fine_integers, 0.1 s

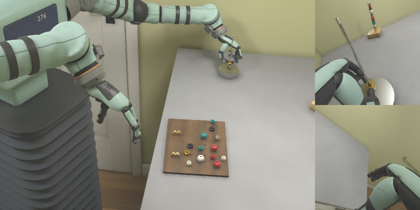R 483 -145 309, 0 0 -100, 100 0 0, 81, tips 13 -10 103, 18 89 104, 3 90 105. L 404 645 48, 17 -40 -90, -92 -39 0, 7, tips 15 -25 90, 15 -52 92, 5 -38 53. Base. Camera 923 -671 875, -44 67 -60, 84 55 0
48251,-14475,30851,-22202,-22205,30,8060,1261,-1032,10331,1784,8897,10429,339,8961,10529,40353,64480,4820,23654,-15731,5425,668,1535,-2537,8971,1487,-5179,9193,535,-3750,5299,0,0,0

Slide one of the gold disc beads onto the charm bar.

48270,-14452,30849,-22188,-22193,17,8060,1258,-1031,10331,1785,8895,10429,337,8960,10529,40316,64451,4902,23664,-15737,5422,867,1534,-2337,8971,1484,-5269,9184,533,-3752,5289,2,-3,-3
